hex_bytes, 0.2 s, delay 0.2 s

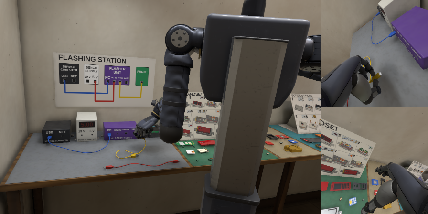R 499 225 1204, 0 100 0, 18 0 98, 96, tips 15 -12 123, 21 106 124, 4 106 125, -13 107 122, -28 104 102. L -52 484 1084, -1 100 3, 89 0 45, 2, tips 19 -34 106, 18 -58 108, 6 -45 62, -10 -43 56, -22 -42 51. Base. Camera 1341, 2 27 96, 100 -8 0

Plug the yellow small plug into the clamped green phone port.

8008008008008008000008008008008008008008008008008008008008008008007EB92484D804804881FFF800800800800800800800800800800800800800800800800800800
